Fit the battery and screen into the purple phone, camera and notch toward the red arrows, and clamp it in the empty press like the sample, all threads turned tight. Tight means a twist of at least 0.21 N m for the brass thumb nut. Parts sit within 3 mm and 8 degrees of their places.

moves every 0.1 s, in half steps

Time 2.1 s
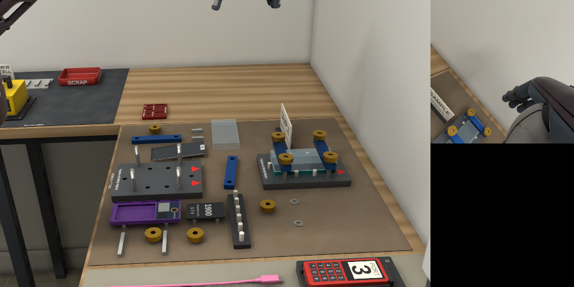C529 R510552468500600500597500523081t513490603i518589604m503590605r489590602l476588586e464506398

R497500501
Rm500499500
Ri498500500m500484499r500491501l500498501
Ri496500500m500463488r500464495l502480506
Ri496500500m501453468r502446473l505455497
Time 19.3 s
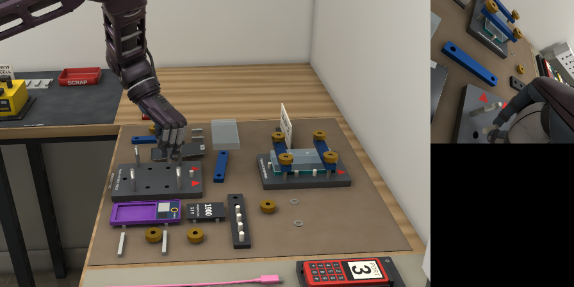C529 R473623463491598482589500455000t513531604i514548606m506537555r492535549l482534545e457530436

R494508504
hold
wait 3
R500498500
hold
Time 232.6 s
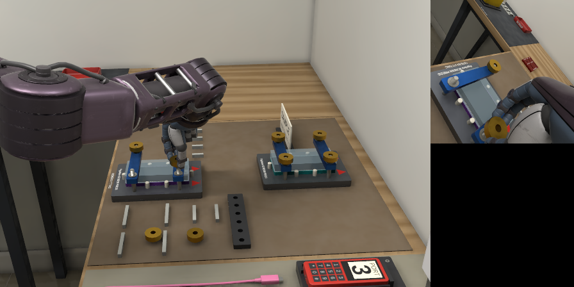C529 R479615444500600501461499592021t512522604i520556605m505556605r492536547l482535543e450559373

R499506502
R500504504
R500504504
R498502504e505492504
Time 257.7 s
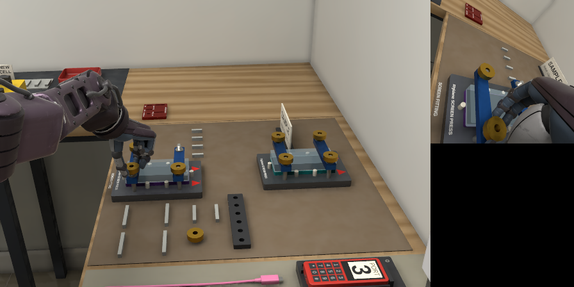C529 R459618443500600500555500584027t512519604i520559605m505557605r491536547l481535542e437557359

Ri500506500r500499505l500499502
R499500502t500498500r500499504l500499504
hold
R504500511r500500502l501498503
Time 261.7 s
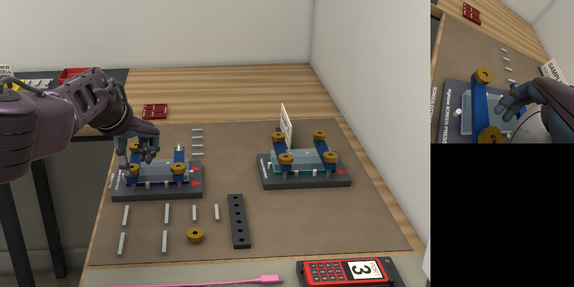C529 R460618446500600500555500584042t508508604i520563605m505563605r492534555l482533550e440558361

Rt507502501
Rt506504500
R496500505t505506500
R490500511t504507500
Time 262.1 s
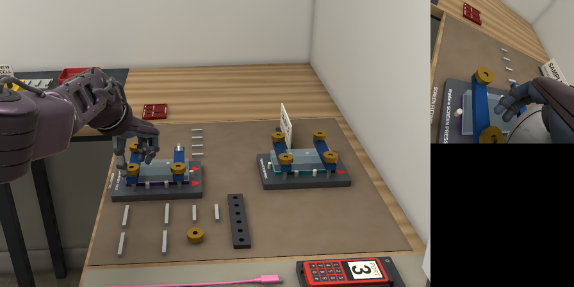C529 R460618446500600500555500584042t512509605i520563605m505563605r492534555l482533550e440558361

R484500519t503508500
R488500525t503509500
R498500528t502509499
R510500522t500507499
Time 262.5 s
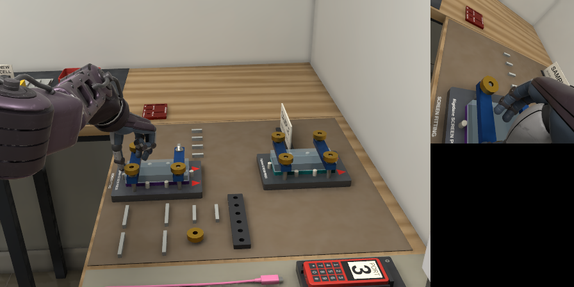C529 R458618450500600500555500584035t516516605i520563605m505563605r492534555l482533550e443559364

R518500513t498505499
R525500503
R527500495t496501500
R526500486t493500500
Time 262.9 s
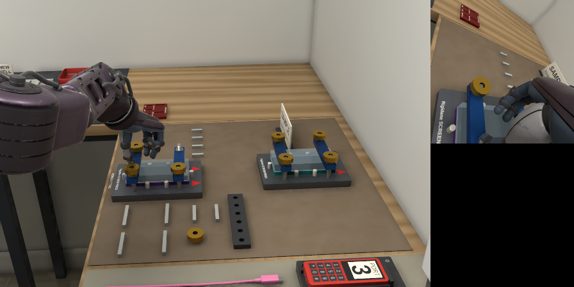C529 R462618451500600500555500584028t520522604i520563605m505563605r492534555l482533550e444559366

R524500478t491497500
R513502473t489493501
R499504473t490490501
R487504481t493488501
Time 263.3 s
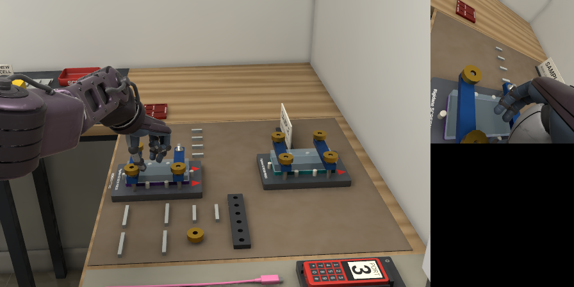C529 R465618447500600500555500584027t510524603i520563605m505563605r492534555l482533550e442558363

R477502487t497487501
R472500498t501491501
R472498507t503495501
R475498515t505498501
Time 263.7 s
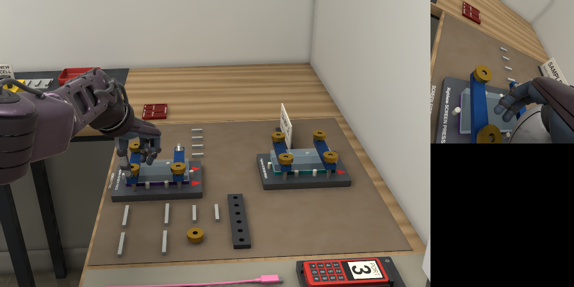C529 R460618446500600500555500584041t507509604i520563605m505563605r492534555l482533550e440559361

R479500521t505501500
R486500526t506504500
R496500527t504506500
R510500522t503508500
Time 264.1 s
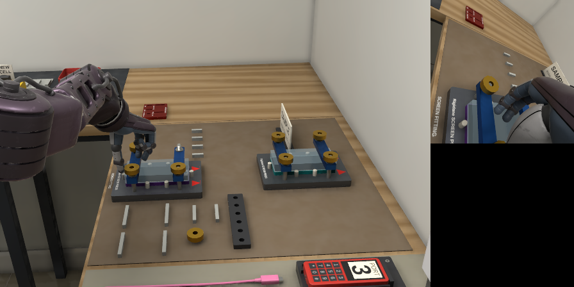C529 R458618449500600500555500584041t513509605i520563605m505563605r492534555l482533550e443560364

R520500514t501507500
R527500504t500508499
R529500496t497509499
R528500487t494508499
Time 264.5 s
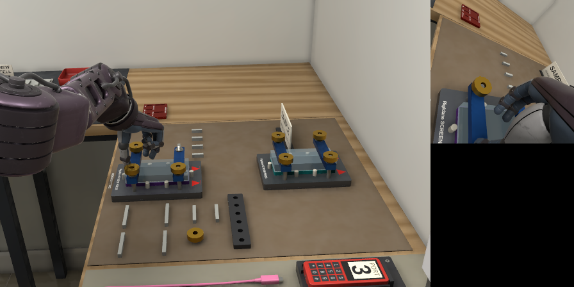C529 R462618451499600500555500584034t523517604i520563605m505563605r492534555l482533550e444559366

R525500479t490505500
R517502473t487500500
R505504471t488494501
R489504477t490489501
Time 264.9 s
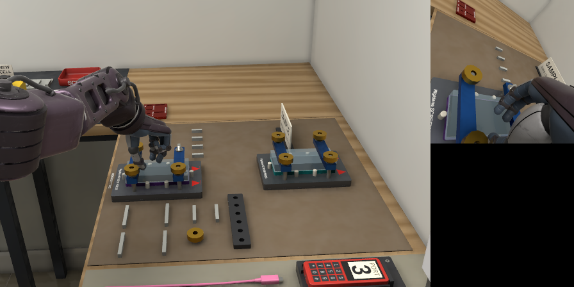C529 R465619446500600500555500584024t511526603i520563605m505563605r492534555l482533550e442559363

R478502485t494487502
R470500497t497487501
R471500506t502489501
R473500516t504494501e509496509
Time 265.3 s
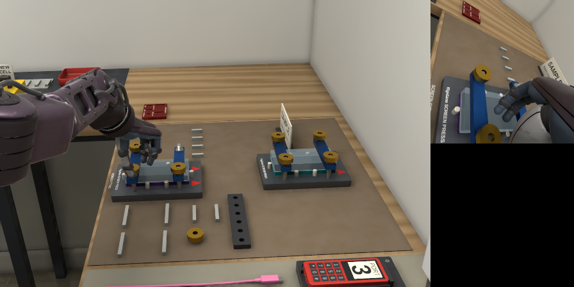C529 R461619446500600500555500584040t504511604i520563605m505563605r492534555l482533550e440559361

R478500523t507497501
R487500527t508502501
R497500525t507505500
R508500521t506508500
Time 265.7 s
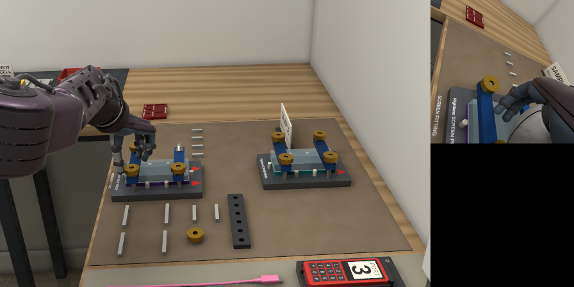C529 R458619449500600500555500584044t512507605i520563605m505563605r492534555l482533550e443559365

R518500513t503509500
R526500506t501508500
R529500496t498510500
R528500487t495509499
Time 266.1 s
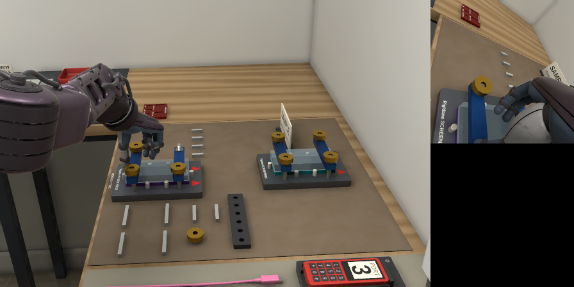C529 R462619451499600500555500584035t524515605i520563605m505563605r492534555l482533550e445559366

R525500479t490507499
R519500474t487502500
R505502471t486495501
R489504477t488490501
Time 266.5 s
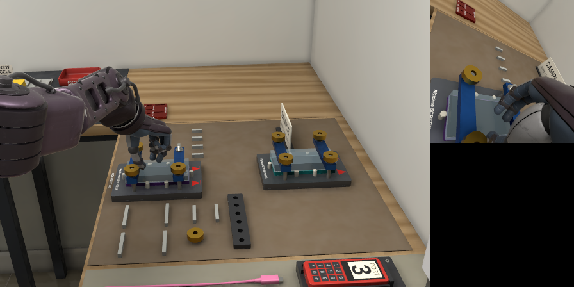C529 R465619446500600500555500584023t512527602i520563605m505563605r492534555l482533550e442558363

R478504485t492487501
R470502497t496486502
R472500503t501487502
R480500504t505490502
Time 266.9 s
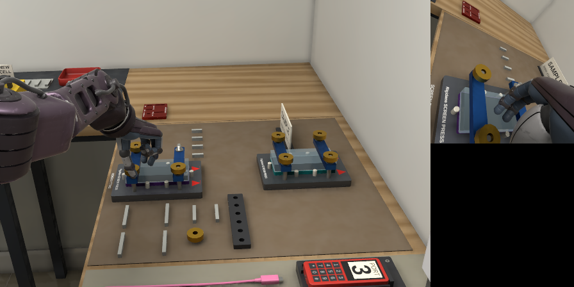C529 R461619445500600500555500584038t503512604i520563605m505563605r492534555l482533550e440558361

R489500504t508495501
Rt508499500
Rt506502500
Rt505504500
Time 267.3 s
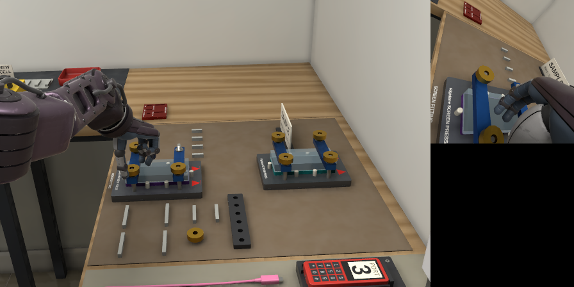C529 R460619446500600500555500584042t511509605i520563605m505563605r492534555l482533550e440558361

R492500507t504505500
R486500516t503506500
R486500525t503508500
R494500528t502508500
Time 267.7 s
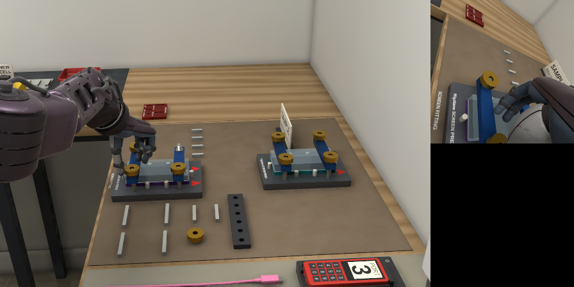C529 R458619448500600500555500584040t515511605i520563605m505563605r492534555l482533550e442559363

R504500524t500508499
R514500518t499507499
R521500507t498504499
R527500499t497503500
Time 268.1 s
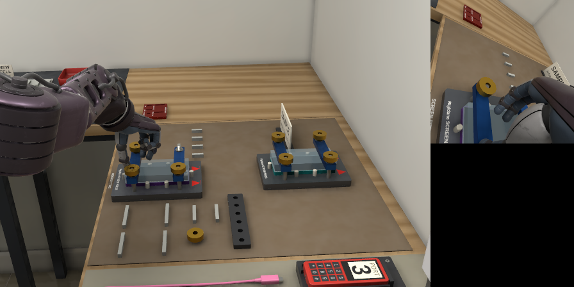C529 R460619451500600500555500584033t518518604i520563605m505563605r492534555l482533550e444559366

R528500491t495502500
R528500482t492500500
R528498487t490497500
R530498496t489492501
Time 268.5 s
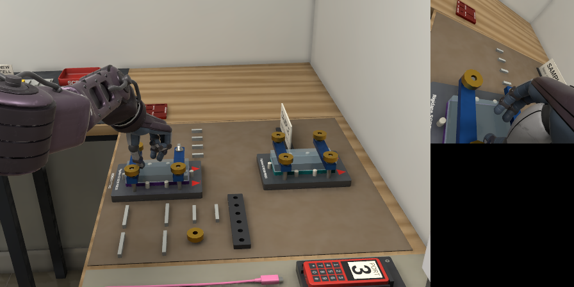C529 R466619449500600500555500584028t513522603i520563605m505563605r492534555l482533550e444559365

R521498492t492490501
R506498474t499495501
R485498462t503498500
R467498462
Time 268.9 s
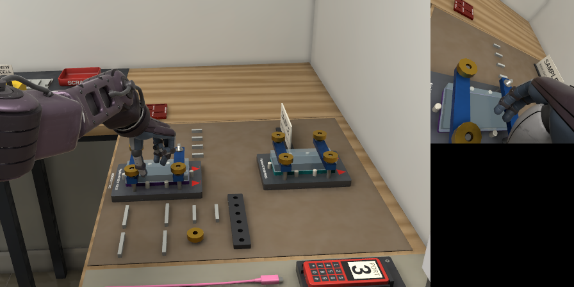C529 R467619445500600500555500584035t510515605i520563605m505563605r492534555l482533550e441558362

R455500479
R449500496t501500500
R462500506
R480500506
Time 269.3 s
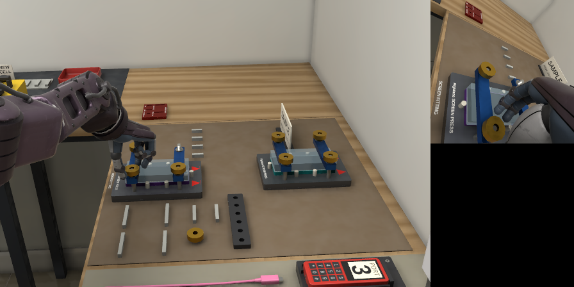C529 R459619443500600500555500584035t512515604i520563605m505563605r492534555l482533550e437558358

hold
hold
hold
R504482495500496500500t500499500m501501500
R512466488500492500500
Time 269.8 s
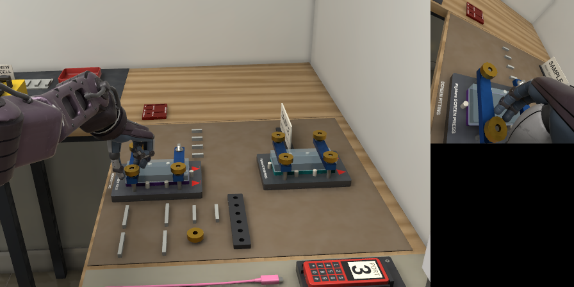C529 R458618442500600500554500584035t512515604i520563605m505563605r492534555l482533550e437558358

R533462467500484500500
R550470449500476500500
R570484431500468500500
R576498423500464500500
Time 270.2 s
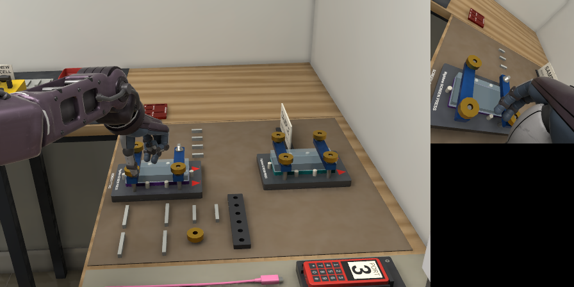C529 R467612433500600500542500591036t512515604i520563605m506564605r492534555l482533550e430556353

R578514422500462500500
R578526424501462498500
R571536429501464498500
R559546439501470498500
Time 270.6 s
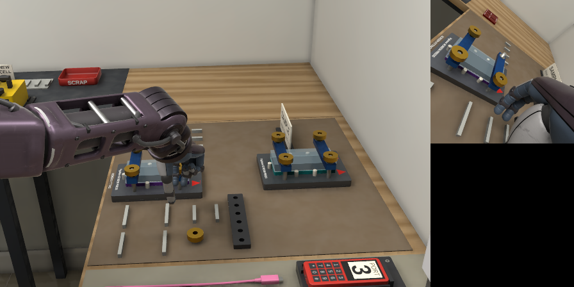C529 R482616418500600500519500598036t512515604i520563605m506564605r492534555l482533550e431556354

R543550456498478499500e530506521
R525548474498486499500e525502518
R511530490e514504513
Re504500502
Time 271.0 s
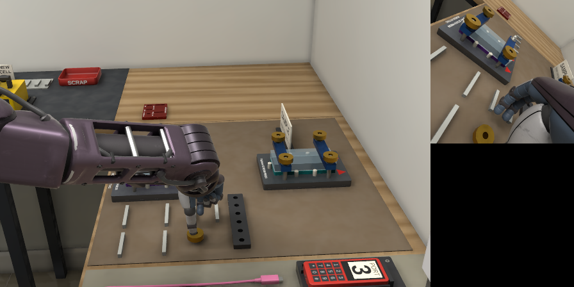C529 R488625412499600500508500600036t512515604i520563605m506564605r492534555l482533550e436558357

hold
hold
hold
R500512500
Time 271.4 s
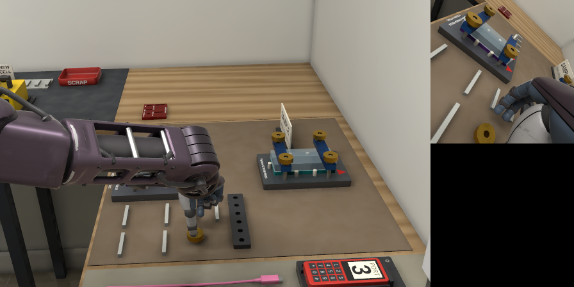C529 R488625412500600500508500600036t512515604i520563605m506564605r492534555l482533550e436557358

R500524500
R498530499
R497528501
R497518501
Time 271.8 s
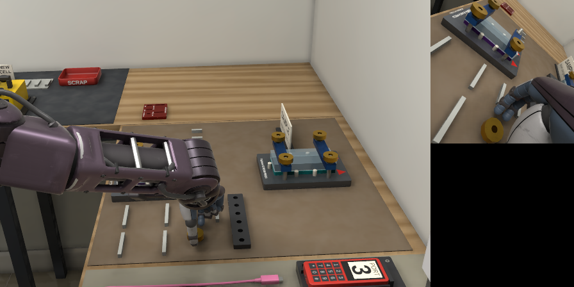C529 R488630411500600500508500600036t512515604i520563605m506564605r492534555l482533550e437559359

hold
R499500502
Rt500505500i499494500m500495500
hold
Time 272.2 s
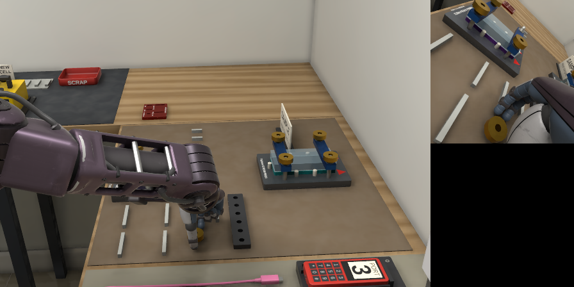C529 R488631411500600500508500600035t512515604i520562605m506563605r492534555l482533550e437559359

Ri500494500m500495500
Rt500504500i500494500m500495500
Rt500504500i500494500m500495500
Ri500494500m500495500
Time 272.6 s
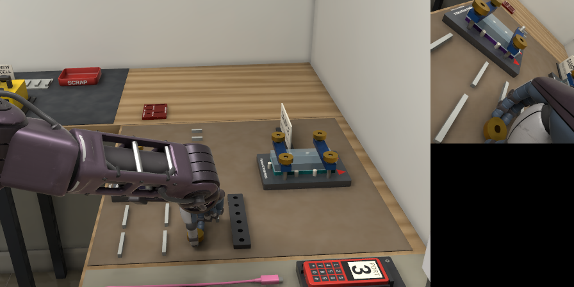C529 R488631412500600500508500600023t512520604i520555606m506556605r492534555l482533550e437559359

Rt500499500i500500499m500495500
Rt501502500i500497499m500499500
Rt501508499i499495499m499499499r500500499
Rt501513497i499493499m499497498r500500498l501500498
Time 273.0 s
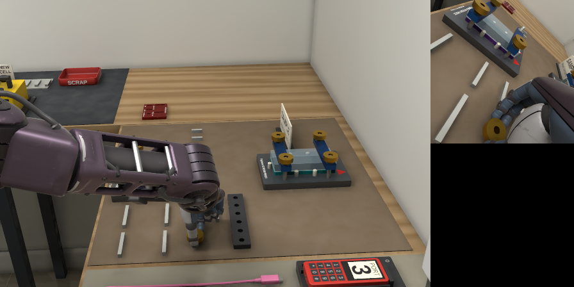C529 R488631411500600500508500600022t512519605i520554606m506554605r492534555l482533550e437559359

R499496502t501511498i499494499
R499482502t501511498i499493498m500496499r500500498
R497464507i499492498r500500498l501500498
R493446525500490500500r500500498
